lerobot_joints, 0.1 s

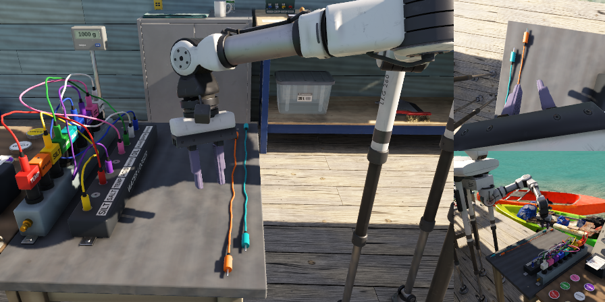R joints -58 108 100 109 -95 -88 38, 711 99 98, -2 28 -96, 100 5 -1, 32. Torso joints 628. Base. Camera 862 699 479, -26 -85 -46, -95 30 -1
{"j1.pos": -57.5, "j2.pos": 108.3, "j3.pos": 100.0, "j4.pos": 108.7, "j5.pos": -94.5, "j6.pos": -88.2, "j7.pos": 38.3, "grip.pos": 29, "t1.pos": 628.1, "forward.pos": 0.0, "left.pos": 0.0, "turn_left.pos": 0.0}

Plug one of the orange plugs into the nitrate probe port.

{"j1.pos": -59.9, "j2.pos": 108.5, "j3.pos": 103.6, "j4.pos": 111.3, "j5.pos": -83.3, "j6.pos": -89.3, "j7.pos": 46.5, "grip.pos": 29, "t1.pos": 628.6, "forward.pos": 0.1, "left.pos": 0.0, "turn_left.pos": 0.0}
